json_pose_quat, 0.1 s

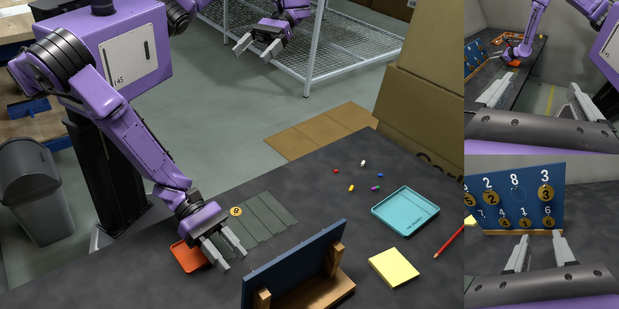R 675 -286 919, 93 -22 -29, -21 -98 5, 39. L 440 143 1139, -14 -92 -37, -97 21 -14, 94. Camera 904 -635 1554, -42 63 -65, 83 56 1
{"right": {"position": [0.675, -0.286, 0.919], "rotation": [0.085, 0.800, -0.071, 0.590], "gripper": 0.039}, "left": {"position": [0.440, 0.143, 1.139], "rotation": [0.397, 0.489, -0.668, 0.396], "gripper": 0.094}}

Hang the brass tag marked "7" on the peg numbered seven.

{"right": {"position": [0.627, -0.257, 0.917], "rotation": [0.047, 0.854, -0.023, 0.517]}, "left": {"position": [0.441, 0.143, 1.139]}}
